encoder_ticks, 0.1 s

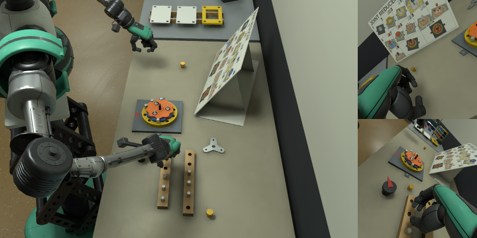R joints 87 95 -120 120 107 -30 -54, 320 -294 70, 1 2 -100, 53 85 3, 17, tips 15 31 124, 24 63 126, 6 62 125, -10 40 66, -21 39 59. L joints 88 83 -116 126 43 -36 46, 396 258 100, 1 0 -100, -94 34 -1, 11, tips 17 -28 106, 17 -66 108, 6 -44 74, -10 -40 66, -21 -39 59. Torso joints 363. Base. Camera 141 -1041 1051, 21 67 -72, 95 -30 0
3043,3123,678,3417,3261,1706,1436,17,15,31,124,24,63,126,6,62,125,-10,40,66,-21,39,59,3055,2995,726,3487,2540,1635,2569,11,17,-28,106,17,-66,108,6,-44,74,-10,-40,66,-21,-39,59,363,0,0,2048

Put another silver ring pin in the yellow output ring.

3040,3146,681,3365,3352,1671,1316,17,15,31,124,24,63,125,6,62,125,-10,41,65,-21,39,59,3055,2994,726,3486,2540,1635,2568,11,18,-28,106,18,-66,107,6,-44,74,-10,-40,66,-21,-39,59,363,0,0,2048
